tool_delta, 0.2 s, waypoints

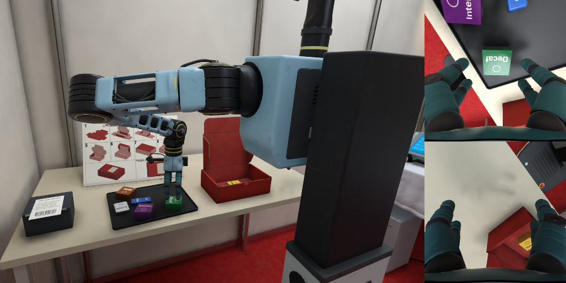R 333 367 991, 0 100 0, -36 0 -93, 112, tips 18 -66 131, 19 66 131, -19 66 131, -19 -66 131. L -120 416 787, 0 100 0, -8 0 100, 74, tips 19 45 131, 19 -46 131, -19 -46 131, -19 46 131. Base. Camera 1273, 1 28 96, 100 -4 0

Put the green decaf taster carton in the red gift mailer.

R500500500500500500499t500500500i500500500m500499500r500500500 L500501542500500500490t500494500i500505500m500505500r500495500 B500500500
